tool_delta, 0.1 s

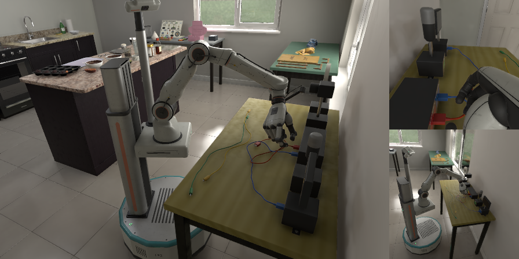R 413 635 969, 39 86 -34, -67 1 -74, 25, tips 23 36 155, 23 103 156, 9 62 103, -14 58 90, -31 57 81. Base. Camera 681, -2 49 87, 100 4 0

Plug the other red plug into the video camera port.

R481506474490499516498t500500500i501496500m501500502r500500503l501500501 B500500500
